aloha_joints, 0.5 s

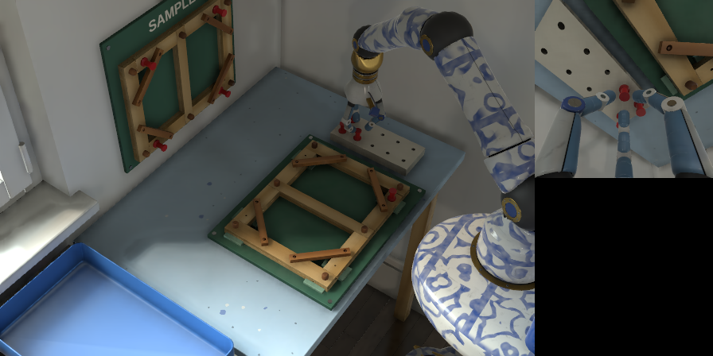R joints 25 55 -5 77 6 49 -49, 556 -259 62, 0 0 -100, 95 31 0, 29, tips 0 -22 147, 19 11 146, -19 11 146. Torso joints 548. Base. Camera -96 1017 1352, 41 -56 -72, -81 -59 0
[0.429, 0.954, -0.087, 1.348, 0.099, 0.847, -0.857, 0.20, 0.000, -0.022, 0.147, 0.019, 0.011, 0.146, -0.019, 0.011, 0.146, 0.548, 0.000, 0.000, 0.000]

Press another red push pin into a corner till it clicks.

[0.431, 1.006, -0.082, 1.344, 0.101, 0.796, -0.857, 0.20, 0.000, -0.021, 0.147, 0.018, 0.011, 0.146, -0.019, 0.011, 0.146, 0.548, 0.000, 0.000, 0.000]
